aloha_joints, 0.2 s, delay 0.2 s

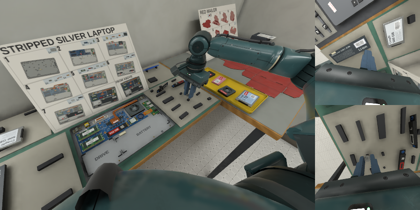R joints 87 61 -85 105 89 -93 -63, 447 -295 47, 0 0 -100, 95 30 0, 18. L joints 112 80 -100 116 -81 99 -76, 368 369 110, -1 0 -100, 92 -38 -1, 0. Torso joints 254. Base. Head -20 46. Camera 105 -28 402, 66 -24 -72, -34 -94 0
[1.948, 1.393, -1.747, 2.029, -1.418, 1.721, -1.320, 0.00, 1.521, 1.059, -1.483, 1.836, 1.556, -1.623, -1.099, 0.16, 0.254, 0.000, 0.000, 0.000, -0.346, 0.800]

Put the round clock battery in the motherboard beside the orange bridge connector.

[1.949, 1.393, -1.746, 2.029, -1.417, 1.722, -1.320, 0.00, 1.564, 0.825, -1.494, 1.893, 1.589, -1.647, -0.809, 0.08, 0.254, 0.000, 0.000, 0.000, -0.346, 0.800]
